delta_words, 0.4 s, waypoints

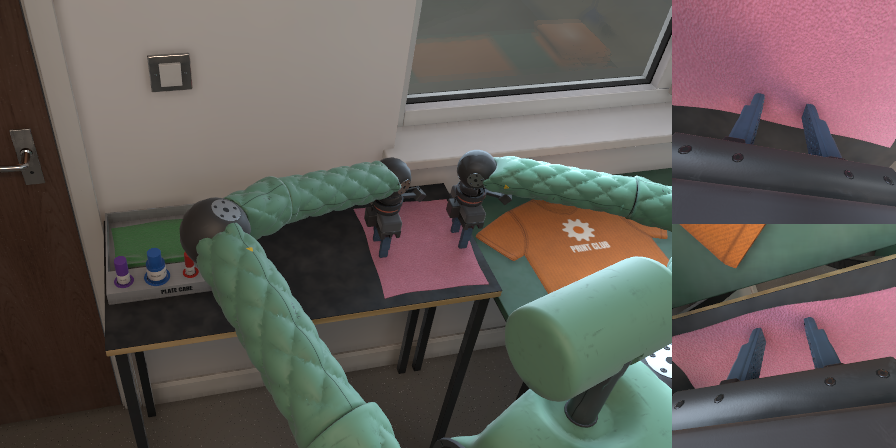R 380 1173 1238, 0 100 0, 21 0 -98, 45. L 185 1174 1195, 0 100 0, 21 0 -98, 45. Base. Camera 1188, 5 68 73, 100 -7 0

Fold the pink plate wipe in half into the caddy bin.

R down 4 near 1 tipaway 0 L left 1 down 3 away 1 B500500500
